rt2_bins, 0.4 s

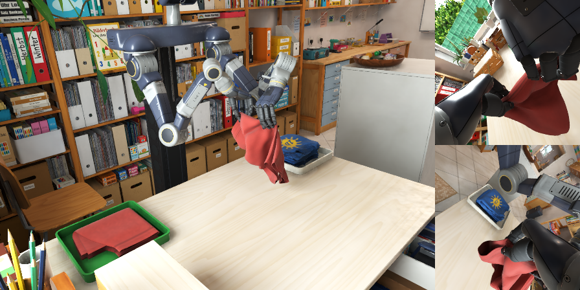R 437 12 305, 21 -1 -98, 3 100 0, 0, tips 15 39 125, 20 52 126, 6 51 128, -13 47 122, -28 49 110. L 568 9 307, 14 -1 -99, 3 100 0, 0, tips 15 -40 125, 23 -54 127, 2 -51 125, -13 -47 121, -27 -49 109. Base. Camera 1309 -902 717, -69 62 -38, 68 73 -5

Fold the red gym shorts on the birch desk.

0 127 128 139 128 128 128 255 128 128 128 128 128 128 128 128 128 128 128 128 128 128 128 128 128 139 128 128 128 255 128 128 128 128 128 128 128 128 128 128 128 128 128 128 128 128 128 128
